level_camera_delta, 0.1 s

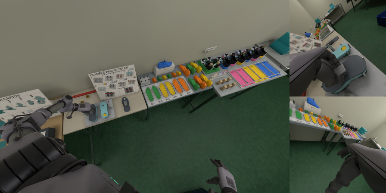R 389 698 -144, 0 100 0, 53 0 85, 96, tips 15 -12 123, 26 105 124, 5 106 125, -16 106 122, -40 102 103. L -503 879 269, 0 100 0, -95 0 -30, 24, tips 15 -28 124, 22 -66 125, 5 -66 125, -12 -42 56, -28 -40 51. Base. Head 32 64. Camera 949, 0 90 44, 100 0 0

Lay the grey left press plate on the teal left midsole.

R500500500t500500500 L499504500500500500485t501489497i500506499m500506498r500500500l500500500 B500500500
